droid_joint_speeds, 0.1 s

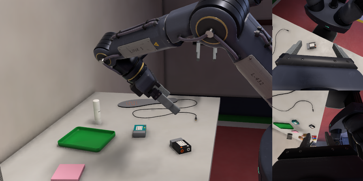R joints 29 14 4 86 19 96 52, 390 -298 978, -9 71 -70, -98 -20 -7, 50. L joints -1 39 11 73 6 103 46, 425 108 941, -59 -37 -72, -48 88 -5, 110. Torso joints 386. Camera 197 892 1241, 37 -88 -31, -93 -37 -6

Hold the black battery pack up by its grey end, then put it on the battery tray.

[-0.09, 0.05, 0.06, -0.07, -0.26, 0.06, -0.23, 0.54, -0.24, 0.22, 0.09, -0.20, -0.39, 0.11, -0.35, 0.00, 0.000]
